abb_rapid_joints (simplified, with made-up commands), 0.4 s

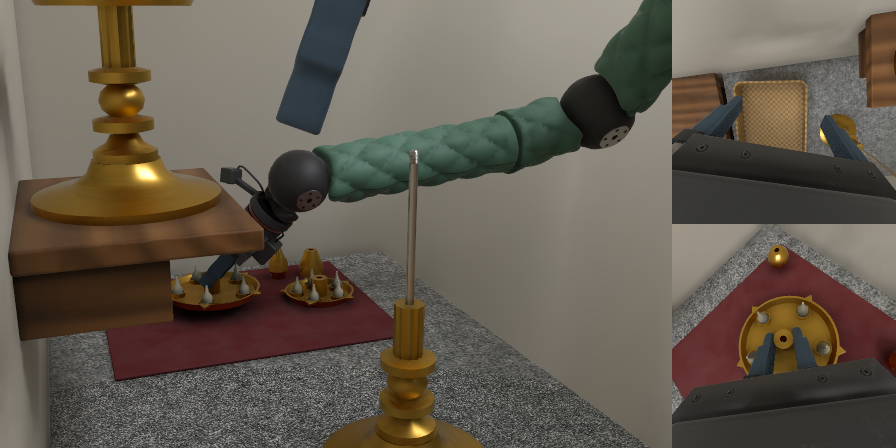R joints 13 37 -19 82 9 -53 49, 829 -560 812, 59 -30 -75, -45 -89 0, 25. L joints 51 33 -51 109 42 -102 40, 804 140 1154, 35 5 -93, -19 -97 -13, 110. Torso joints 916. Base. Camera 876 545 1205, -20 -94 -27, -98 21 0
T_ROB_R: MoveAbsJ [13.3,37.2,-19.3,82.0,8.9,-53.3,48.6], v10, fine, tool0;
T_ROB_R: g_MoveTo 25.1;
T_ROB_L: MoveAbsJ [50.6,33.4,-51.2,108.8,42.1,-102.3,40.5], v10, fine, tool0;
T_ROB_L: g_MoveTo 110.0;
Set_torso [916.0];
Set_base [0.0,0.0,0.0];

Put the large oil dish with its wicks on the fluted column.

T_ROB_R: MoveAbsJ [9.0,43.1,-20.3,97.2,15.2,-57.2,44.2], v300, fine, tool0;
T_ROB_R: g_MoveTo 0.0;
T_ROB_L: MoveAbsJ [50.5,33.5,-51.2,108.9,42.1,-102.3,40.5], v10, fine, tool0;
Set_base [0.0,0.1,0.0];
